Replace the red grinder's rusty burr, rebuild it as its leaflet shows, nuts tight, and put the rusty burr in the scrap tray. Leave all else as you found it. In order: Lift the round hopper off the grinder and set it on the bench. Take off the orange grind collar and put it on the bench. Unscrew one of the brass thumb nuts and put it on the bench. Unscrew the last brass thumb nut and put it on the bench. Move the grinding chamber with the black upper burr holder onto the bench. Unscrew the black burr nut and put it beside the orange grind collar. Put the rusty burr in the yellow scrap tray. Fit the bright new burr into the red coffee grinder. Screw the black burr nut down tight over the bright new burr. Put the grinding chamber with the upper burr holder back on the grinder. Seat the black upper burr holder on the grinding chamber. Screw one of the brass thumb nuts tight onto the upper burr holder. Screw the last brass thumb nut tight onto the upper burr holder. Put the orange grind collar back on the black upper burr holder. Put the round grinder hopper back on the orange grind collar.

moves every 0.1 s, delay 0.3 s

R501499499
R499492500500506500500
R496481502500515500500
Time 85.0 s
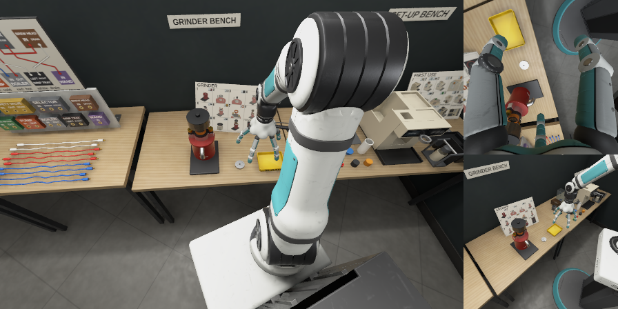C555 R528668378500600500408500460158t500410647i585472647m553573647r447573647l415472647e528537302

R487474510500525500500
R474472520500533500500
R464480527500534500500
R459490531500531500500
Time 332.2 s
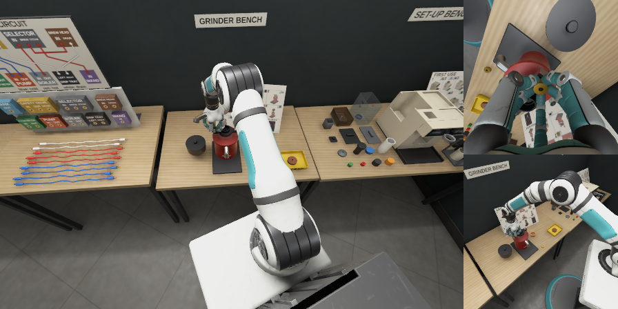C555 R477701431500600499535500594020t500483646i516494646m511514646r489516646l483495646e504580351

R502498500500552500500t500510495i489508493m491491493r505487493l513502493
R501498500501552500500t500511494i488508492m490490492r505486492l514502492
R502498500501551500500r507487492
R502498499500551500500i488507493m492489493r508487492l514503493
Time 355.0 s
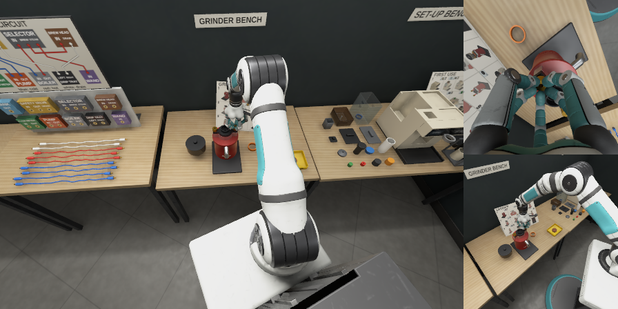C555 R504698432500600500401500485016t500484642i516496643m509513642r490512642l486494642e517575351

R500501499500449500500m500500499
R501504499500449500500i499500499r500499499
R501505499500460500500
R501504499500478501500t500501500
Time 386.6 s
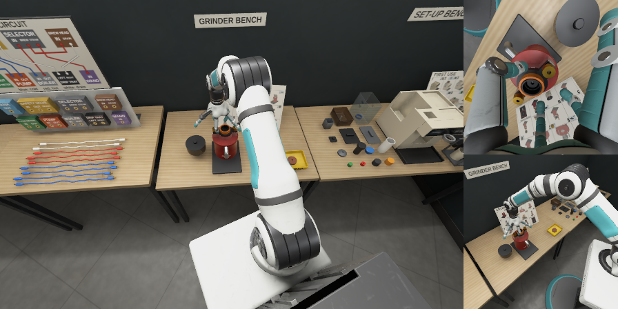C555 R479694431500600500515500599080t500452647i612464629m528538646r472538646l388464630e507575349

R454527496500513500500t500489500m507509500r493509500
R467539497500513501500t500489500m507510500r493510500
R481541498500511501500t500491500m506509500r494508500
R493533499501507501500
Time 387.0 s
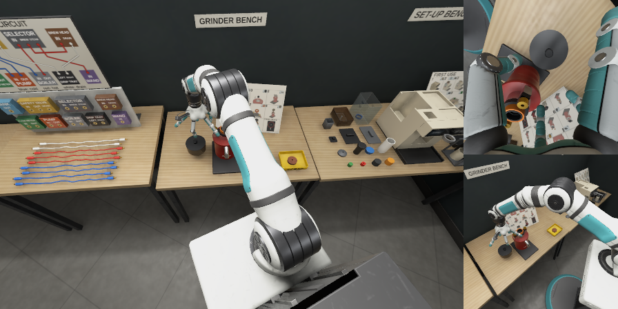C555 R455699429501600500531500595107t500438647i613463629m536549647r464549647l388463629e495583349

R500519500r498503500
R502507499m501501500
hold
hold
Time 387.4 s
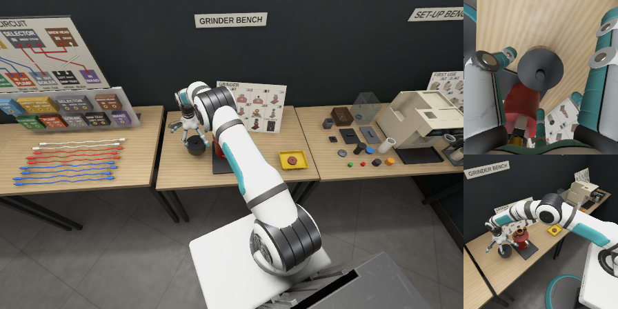C555 R448714429500600500544500590129t500428647i613463629m542559647r458558647l388463629e489597352

R502499500
hold
hold
hold
hold
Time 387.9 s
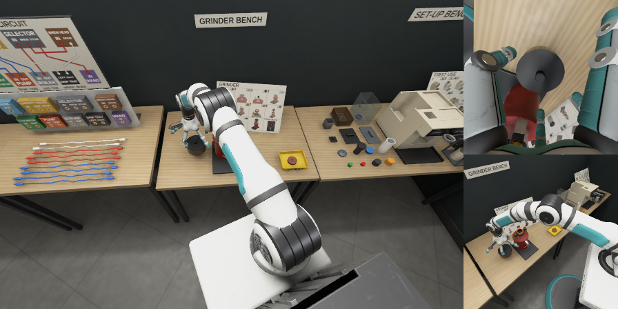C555 R448715429500600500544500590130t500427647i613463629m543559647r457559647l388463629e488598352

R502509499
R503520500
R503525500
R502525500
R501525499
R501524499
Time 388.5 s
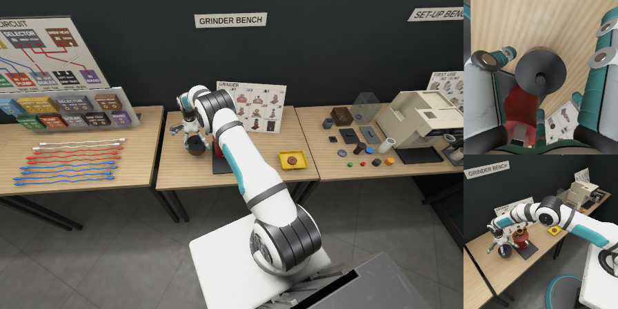C555 R448720429500600500544500590130t500427647i613463629m543559647r457559647l388463629e488602353

R501522499
R501518499t500502500m499499500r501499500
R501510500t500506500m497496500r503496500
R501503500t500509500m495493500r505494500
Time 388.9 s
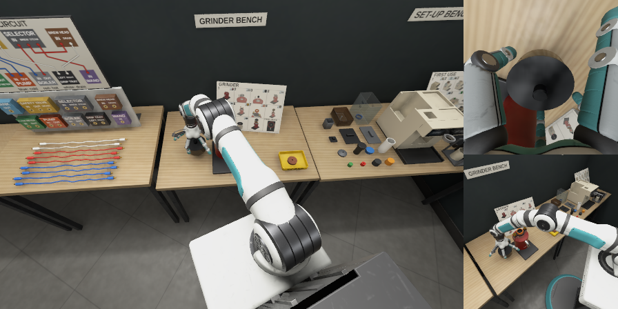C555 R448731429500600500544500590130t500427647i613463629m543559647r457559647l388463629e487610355

Rt500510500m494492500r506492500
R502499499t500507500m494491500r506491500
Rt500494500m500499500r499500500
Rt500500501i498500501m498497500r502498500l502501502
